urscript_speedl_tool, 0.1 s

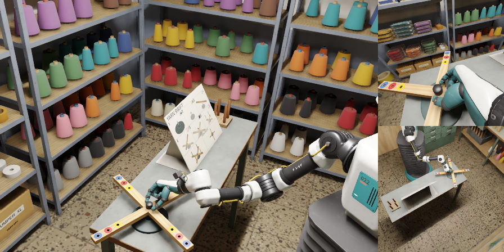R -93 964 985, -58 71 -41, -58 0 82, 22, tips 17 21 124, 15 72 126, 7 44 66, -10 41 58, -22 40 53. Base. Camera 1044, 3 52 85, 100 -6 0

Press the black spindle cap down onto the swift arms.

speedl(in_tool([0.000, 0.000, 0.000, 0.00, 0.00, 0.00]), a=5)
rq_move(194)
set_thumb([0.000, 0.000, 0.000])
set_index([0.000, 0.000, 0.000])
set_middle([-0.010, -0.007, 0.027])
set_ring([0.001, -0.015, 0.041])
set_little([0.000, 0.000, 0.000])
set_base([0.000, 0.000, 0.00])
